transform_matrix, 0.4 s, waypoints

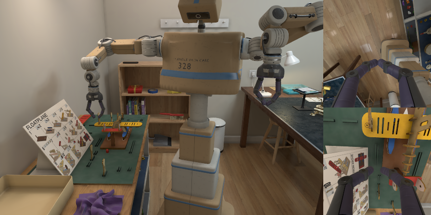R 186 -563 179, 0 1 -100, -31 95 1, 13, tips 0 -16 146, 0 14 146. L 347 320 392, 0 0 -100, 0 -100 0, 0, tips 0 9 145, 0 -5 146. Base. Camera 1321 240 667, -90 -32 -31, -33 94 -1
right matrix: -0.952 -0.306 -0.004 0.186 -0.306 0.952 0.009 -0.563 0.001 0.009 -1.000 0.179; gripper: 0.013; thumb: 0.000 -0.016 0.146; index: 0.000 0.014 0.146
left matrix: 1.000 0.000 -0.003 0.347 0.000 -1.000 0.002 0.320 -0.003 -0.002 -1.000 0.392; gripper: 0.000; thumb: 0.000 0.009 0.145; index: 0.000 -0.005 0.146
base: 0.000 0.000 0.000

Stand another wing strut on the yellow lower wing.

right matrix: -0.952 -0.306 -0.001 0.304 -0.305 0.952 0.011 -0.479 -0.003 0.011 -1.000 0.157; thumb: 0.000 -0.015 0.146
left matrix: 1.000 0.000 -0.002 0.347 0.000 -1.000 0.000 0.320 -0.002 0.000 -1.000 0.393; thumb: 0.000 0.006 0.144; index: 0.000 -0.001 0.144
